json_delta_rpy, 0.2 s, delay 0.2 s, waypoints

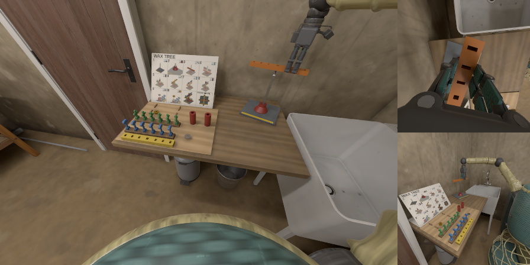R 760 -475 273, 0 0 -100, -80 60 0, 34. Base. Camera 132 -5 477, 72 -4 -69, -6 -100 0

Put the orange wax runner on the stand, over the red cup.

{"arm": {"position": {"x": 0.4, "y": 0.1, "z": -16.8}, "rotation": {"roll": 0.2, "pitch": -0.1, "yaw": 0.0}, "grip": 0.21}, "base": {"forward": 0.1, "left": 0.0, "turn_left": 0.1}}
